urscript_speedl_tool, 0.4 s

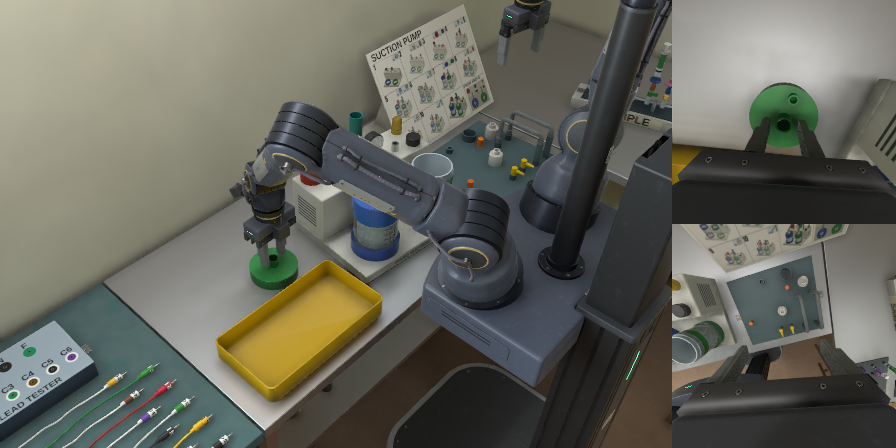R 434 795 1503, 0 100 0, 81 0 59, 103. L -139 1073 1102, 0 100 0, 66 0 75, 39. Base. Camera 1121, 0 66 75, 100 0 0

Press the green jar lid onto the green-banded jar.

speedl(in_tool([0.000, 0.000, 0.000, 0.00, 0.00, 0.00]), a=5) # right
rq_move(15) # right
speedl(in_tool([0.000, -0.001, 0.026, 0.00, 0.00, 0.00]), a=5) # left
rq_move(255) # left
set_base([0.000, 0.000, 0.000])
